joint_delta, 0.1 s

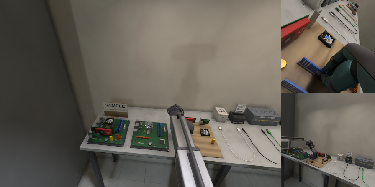R joints 3 86 208 -37 -89 95, 740 -146 33, 0 0 -100, -10 -99 0, 0, tips 15 41 121, 23 55 121, 7 55 122, -9 31 77, -18 32 69. Torso joints 635. Base. Camera 44 172 782, 85 1 -52, 2 -100 0

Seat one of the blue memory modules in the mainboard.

Rt511548457i494471484m497472480r500499496l502499496 B500500500
